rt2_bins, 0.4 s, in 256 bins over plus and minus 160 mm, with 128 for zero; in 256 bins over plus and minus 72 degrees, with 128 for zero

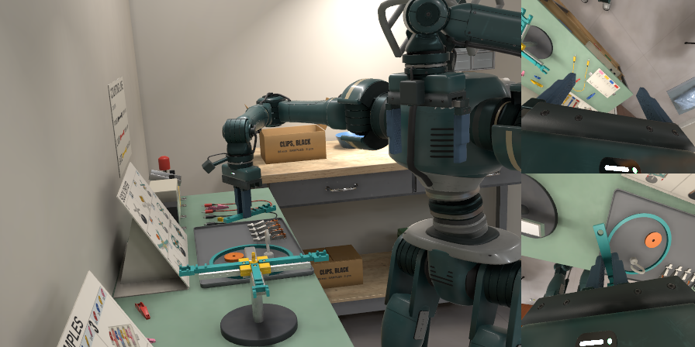R 348 -373 1030, 0 -1 -100, -5 -100 1, 15. L 433 238 1272, 0 0 -100, 0 100 0, 110. Base. Camera 1218 805 1476, -60 -76 -23, -77 63 -7

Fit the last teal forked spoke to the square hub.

0 178 202 132 128 128 191 255 128 128 128 128 128 128 0 128 128 128
